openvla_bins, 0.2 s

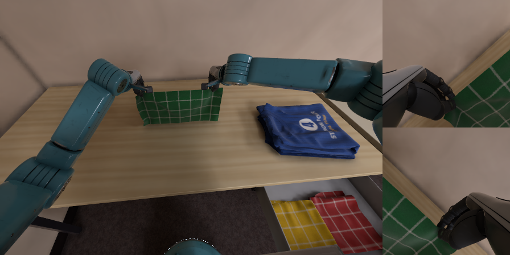R 90 -160 598, -3 42 91, -11 -90 41, 0, tips 15 44 122, 23 54 124, 4 54 124. L -202 -135 576, -3 42 91, 11 90 -41, 0, tips 17 -44 123, 24 -55 125, 5 -54 123. Base. Head -6 49. Camera 1329, 0 -66 -75

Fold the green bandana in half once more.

127 114 129 134 129 130 0 128 128 128 128 128 128 128 128 128 127 112 132 133 128 129 0 128 128 128 128 128 128 128 128 128 128 128 128 128 128
